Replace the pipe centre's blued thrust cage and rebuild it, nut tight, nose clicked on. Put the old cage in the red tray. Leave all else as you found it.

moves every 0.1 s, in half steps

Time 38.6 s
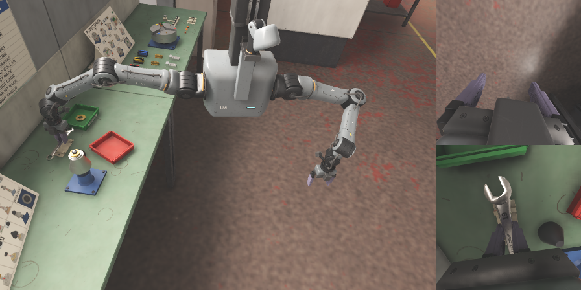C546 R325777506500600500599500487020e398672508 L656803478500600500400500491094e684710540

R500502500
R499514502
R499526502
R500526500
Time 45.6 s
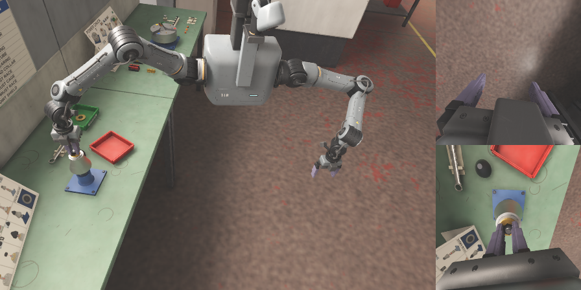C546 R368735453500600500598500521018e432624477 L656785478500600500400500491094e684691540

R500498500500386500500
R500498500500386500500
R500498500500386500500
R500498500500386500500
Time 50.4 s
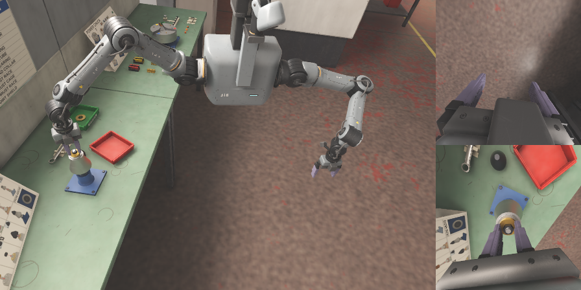C546 R368735453500600500594500535027e427620488 L656785478500600500400500491094e684691540

R500500500500606500473e501502498
R500500500500566500500
R500500500500522500500
hold
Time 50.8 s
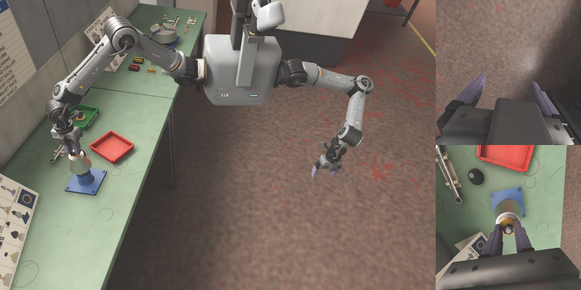C546 R368735452500600500599500485027e427621488 L656785478500600500400500491094e684691540

hold
hold
hold
hold
R500500500500452500500
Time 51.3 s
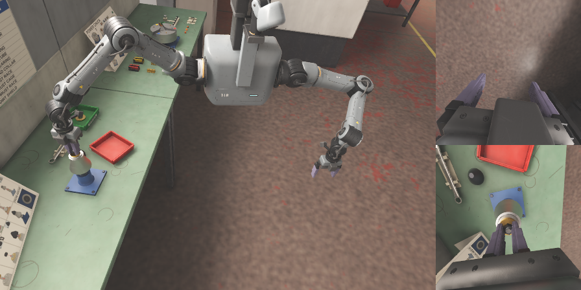C546 R368735452500600499599500490018e427620488 L656785478500600500400500491094e684691540

R500500500500404500500
R500500500500388500500
R499500502502386501500
R499500502502386501500
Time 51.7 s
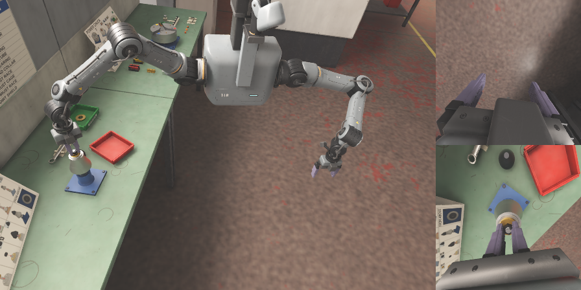C546 R368735452500600500573500568018e431622481 L656785478500600500400500491094e684691540

R499498502500386500500
R500498500500386500500
R498498499502388501500
R498498499500386500500
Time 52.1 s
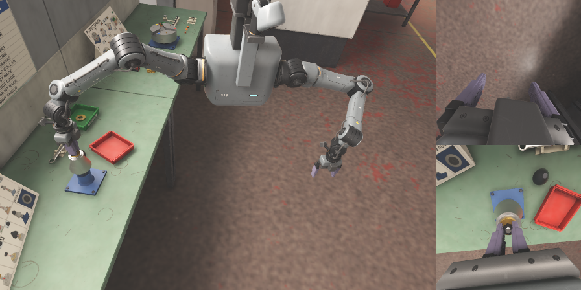C546 R368735452500600500495500600018e434627473 L656785478500600500400500491094e684691540

R497498501500386500500
R497498501499386502500
R498498499499386502500
R498498499500386500500
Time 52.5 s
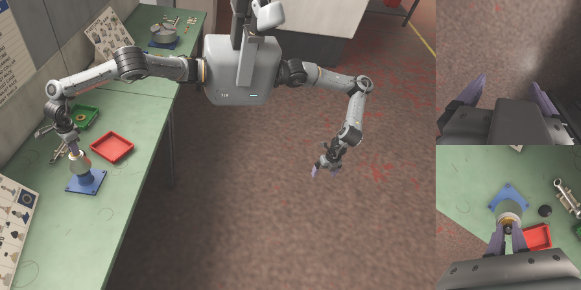C546 R368735453500600500420500560018e437633465 L656785478500600500400500491094e684691540

R498498499500386500500
R497498501500386500500e509528477
R498498499500386500500
R498498499500386500500
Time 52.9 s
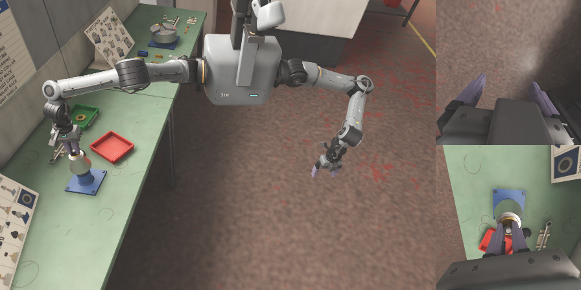C546 R368735453500600500403500477018e439640460 L656785478500600500400500491094e684691540

R500498500500386500500e506524485
R500498500500386500500e502510494
R500498500500388500500e502498501
R500498500500386500500e500502500
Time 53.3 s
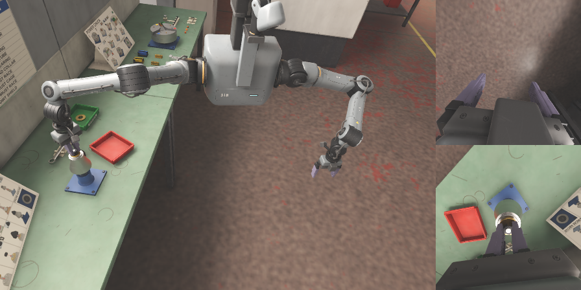C546 R368735453500600500454500411018e439643458 L656785478500600500400500491094e684691540

R500498500500386500500e498502499
R500498500500386500500e500498500
R500498500500394500510e498502499
R500498500500434500509
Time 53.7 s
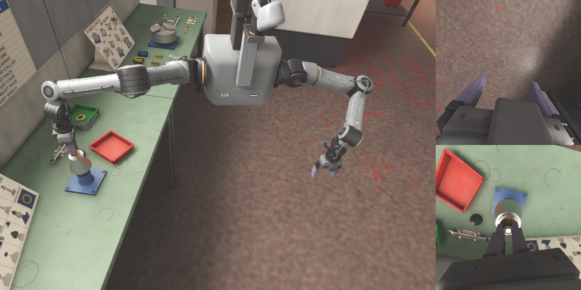C546 R368735452500600500532500405018e440644458 L656785478500600500400500491094e684691540

R500498500500476500500
hold
hold
R500500500
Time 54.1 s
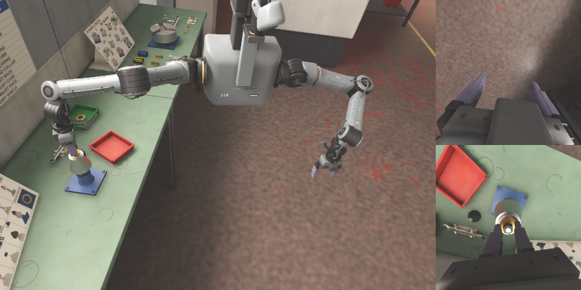C546 R368734452500600500537500407027e440645457 L656785478500600500400500491094e684691540

R500502500500510500500
R499500502500550500500
R499500502500592500500
R500500500500610500500e494464523
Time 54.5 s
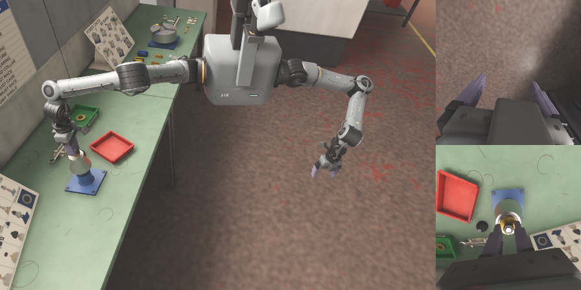C546 R368734453500600500490500401027e439642459 L656785478500600500400500491094e684691540

R500500500500612500500
R500500500500614500500
R500500500500614500500
R501500498500614500500e492466529
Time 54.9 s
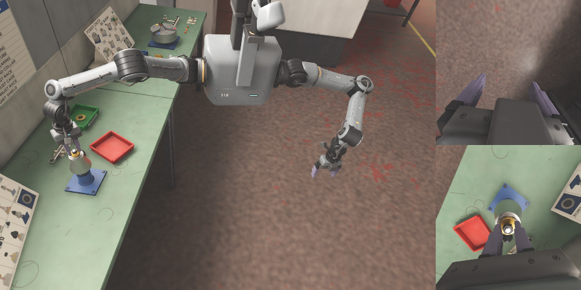C546 R368734453500600500417500444027e438635464 L656785478500600500400500491094e684691540

R500500500500614500500
R500498500500614500500
R500498500502614501500
R500500500502614501500e490472532
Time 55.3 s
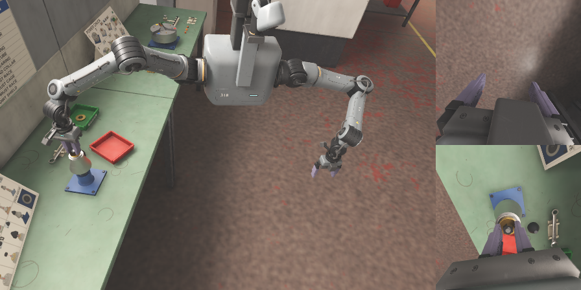C546 R368734452500600500404500527027e435628471 L656785478500600500400500491094e684691540

R500500500500614500500
R500500500499614502500
R500500500502614501500
R500500500500614500500
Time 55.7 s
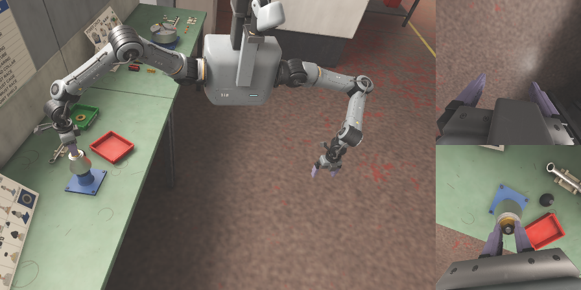C546 R368734452500600500459500591027e432623478 L656785478500600500400500491094e684691540

R500500500500614500500e480484540
R500500500502612501500
R500500500502614501500
R500500500500614500500
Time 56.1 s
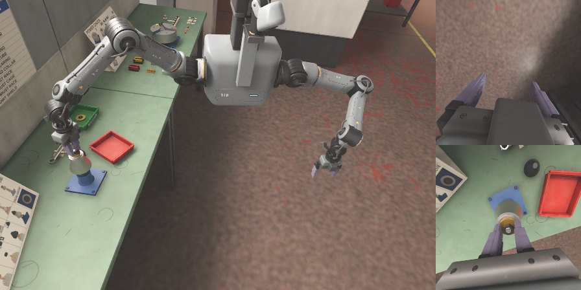C546 R368734452500600500544500590027e428621486 L656785478500600500400500491094e684691540

R500500500500614500500e491496513
R500500500500612500500e503500495
R500500500500612500500e503500495
R500500500500614500500e499500502
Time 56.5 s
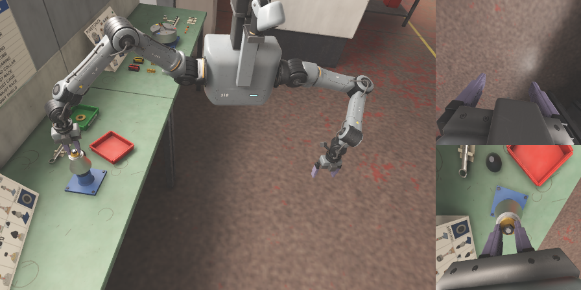C546 R368734453500600500597500525027e427620488 L656785478500600500400500491094e684691540

R500500500500606500473e495498507
R500500500500566500500
R500500500500524500500
hold
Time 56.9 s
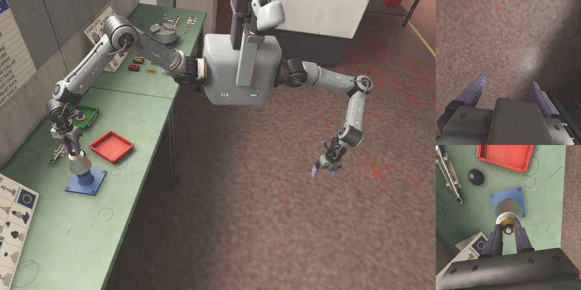C546 R368734453500600500599500484021e426620489 L656785478500600500400500491094e684691540

hold
hold
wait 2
R498500499500450500500
R498500499500402500500
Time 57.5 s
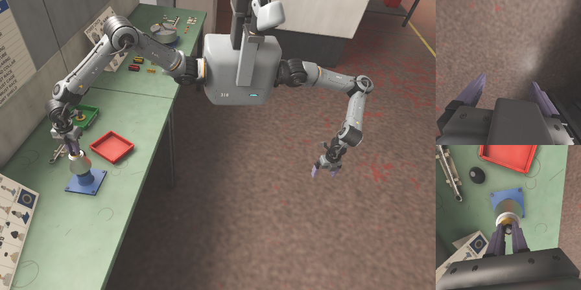C546 R368734453500600500600500499018e427620488 L656785478500600500400500491094e684691540

R498498499500388500500
R498498499500386500500
R500498500500384500500
R500498500500384500500
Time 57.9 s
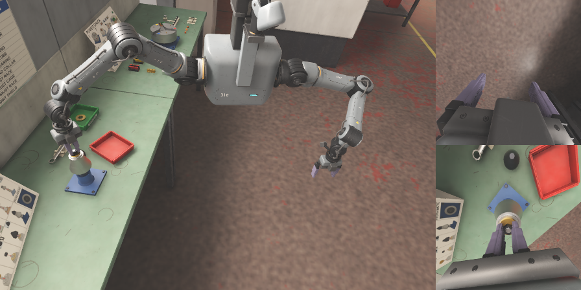C546 R368734453500600500565500576018e431623479 L656785478500600500400500491094e684691540

R500498500500386500500
R500498500500386500500
R500498500500386500500
R500498500500386500500
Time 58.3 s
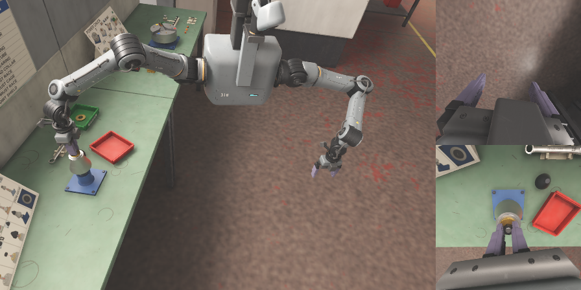C546 R368734452500600500483500599018e435628471 L656785478500600500400500491094e684691540

R500498500500386500500
R500498500500388500500e510524475
R500498500500386500500
R499498502500386500500
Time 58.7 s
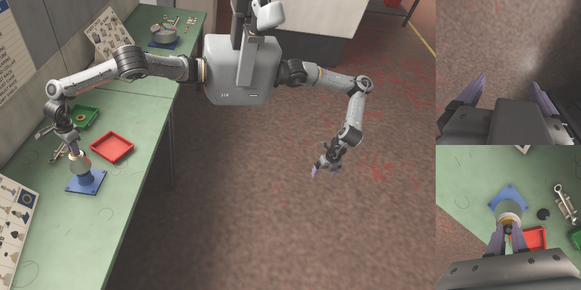C546 R368734452500600500414500551018e438634465 L656785478500600500400500491094e684691540

R499498502500386500500
R499498502500386500500
R499498502500386500500
R499498502500386500500e504528483
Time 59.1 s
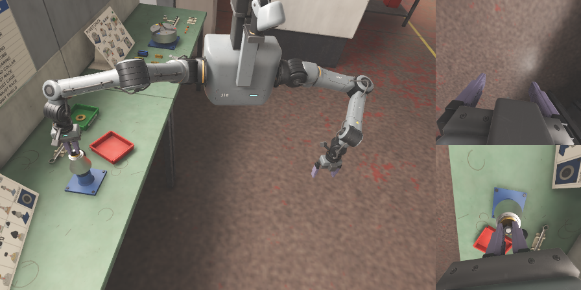C546 R368734452500600500406500467018e439641459 L656785478500600500400500491094e684691540

R499498502500386500500e499512494
R499498502500386500500e498504499
R499498502500386500500e500502500
R497498501500386500500e498496503
